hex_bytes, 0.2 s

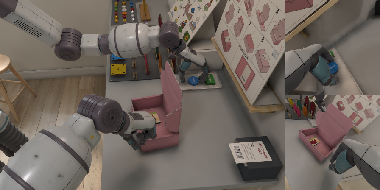R -26 663 503, 0 100 0, 85 0 52, 0, tips 21 45 154, 24 72 155, 8 54 93. L 214 748 928, 0 100 0, -100 0 -2, 62, tips 21 -16 153, 29 -99 155, 6 -99 154. Base. Camera 775, -2 67 74, 100 2 0

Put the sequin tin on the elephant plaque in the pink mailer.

800800800800800800FEC8008008008008008008008008008008008008008008008C98007CB80080183F8007FB8357F5800800800
